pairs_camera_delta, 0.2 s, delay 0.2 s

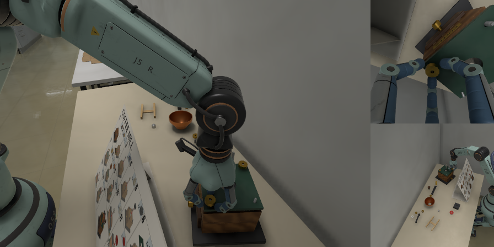R 57 177 442, 1 82 57, 95 -19 25, 31, tips 0 -23 146, 21 12 146, -21 11 147. Base. Camera 1303, -1 -82 -57

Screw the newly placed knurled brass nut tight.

position x=+1 y=+1 z=-1 rotation rx=-0.8 ry=-41.9 rz=-29.1 grip=+1 thumb thumb_x=+0 thumb_y=+0 thumb_z=+0 index index_x=+0 index_y=+0 index_z=+0 middle middle_x=+0 middle_y=+0 middle_z=+0 | base forward=+0 left=+0 turn_left=+0.0
